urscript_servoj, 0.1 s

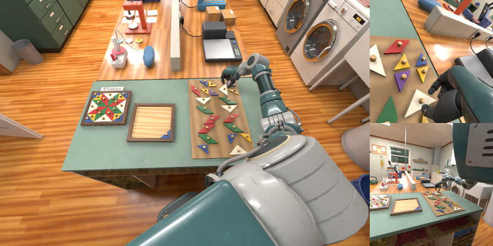R joints 14 45 16 61 61 -64 -44, 507 -558 61, -1 0 -100, 99 14 -1, 11, tips 15 28 125, 15 65 125, 7 43 75, -10 40 66, -21 39 59. Torso joints 851. Base. Head -32 60. Camera 109 -41 695, 42 -26 -87, -52 -85 0
servoj([0.2461, 0.7848, 0.2710, 1.0635, 1.0603, -1.1161, -0.7736])
rq_move(225)
set_thumb([0.015, 0.028, 0.125])
set_index([0.015, 0.065, 0.125])
set_middle([0.007, 0.043, 0.075])
set_ring([-0.010, 0.040, 0.066])
set_little([-0.021, 0.039, 0.059])
set_torso([0.851])
set_base([0.000, 0.000, 0.0000])
set_head([-0.5508, 1.0521])

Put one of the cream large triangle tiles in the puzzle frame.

servoj([0.2492, 0.7834, 0.2703, 1.0573, 1.0574, -1.1121, -0.7694])
rq_move(224)
set_index([0.015, 0.066, 0.125])
set_base([0.000, 0.000, 0.0001])
